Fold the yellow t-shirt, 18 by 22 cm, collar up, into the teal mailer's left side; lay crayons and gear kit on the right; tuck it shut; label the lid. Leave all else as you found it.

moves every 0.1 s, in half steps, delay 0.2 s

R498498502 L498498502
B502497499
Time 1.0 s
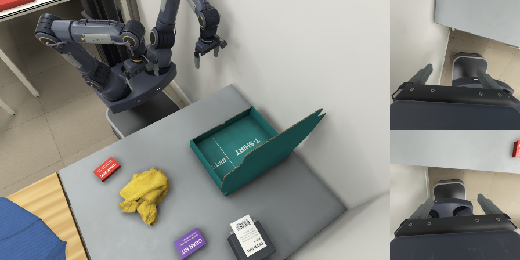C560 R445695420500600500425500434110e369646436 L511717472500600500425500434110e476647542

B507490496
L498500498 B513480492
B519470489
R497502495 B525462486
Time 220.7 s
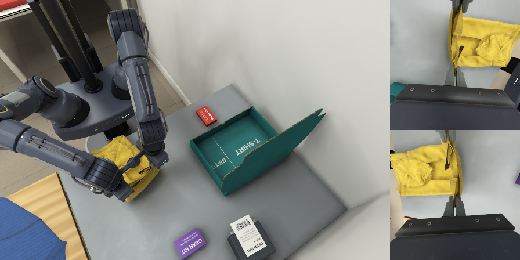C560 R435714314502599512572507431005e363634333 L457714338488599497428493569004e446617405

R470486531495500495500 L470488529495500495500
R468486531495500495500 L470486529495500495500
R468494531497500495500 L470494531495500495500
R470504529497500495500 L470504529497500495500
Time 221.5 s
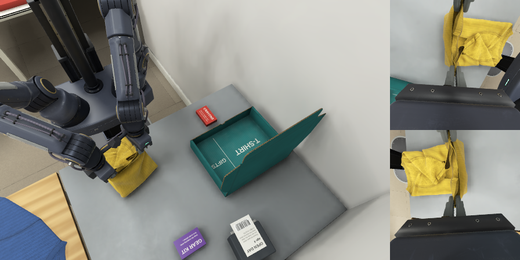C560 R422712327509599506572498431005e347622342 L444712350495599491428503569004e439608419

R470508531497500495500 L470510531497500495500
R468508529495500495500 L470510529497500495500
R468508531 L470508531494500497500
R470510531496500497500 L470510531496500497500
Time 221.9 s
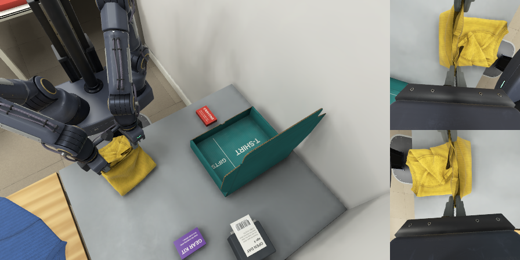C560 R415714333512599504572494431005e341618347 L438714356498599488428507569004e436606424

R472516530 L473516528498500498500
R473524526498500498500 L475524526498500498500
R475528524498500498500 L477528524498500498500e474500497
R475526526498500498500 L475528524498500498500
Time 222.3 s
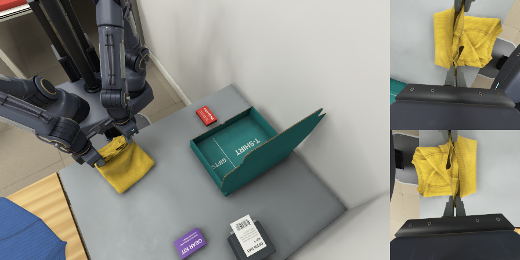C560 R409717339514599501572490431005e337615352 L431717362500599485428511569004e433605428

R475526526498500498500 L475528524
R475526526 L475526524498500500500
R475528526498500500500 L477528526498500500500
R475528526496500499500 L477528526498500498500
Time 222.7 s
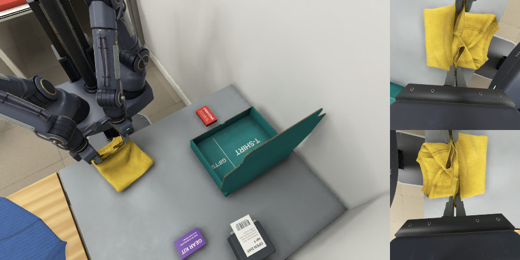C560 R403723345516599500572488432005e335614354 L426723367502599484429513569004e427605427

R478534522 L478534522
R478538520 L480540519
R480542519e516512478 L483542517
R482540519 L485540518
